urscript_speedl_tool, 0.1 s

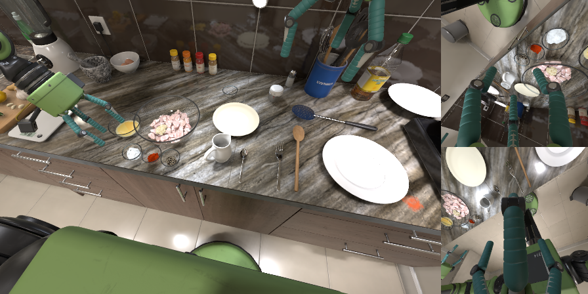R 163 151 282, 0 100 0, 98 0 -20, 102. L -291 344 298, 48 87 -8, -76 46 46, 71. Camera 1429, 0 81 58, 100 0 0

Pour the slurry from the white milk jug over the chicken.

speedl(in_tool([0.000, 0.000, 0.000, 0.00, 0.00, 0.00]), a=5) # right
rq_move(0) # right
speedl(in_tool([-0.023, -0.074, 0.209, 0.16, -0.26, 1.02]), a=5) # left
rq_move(93) # left
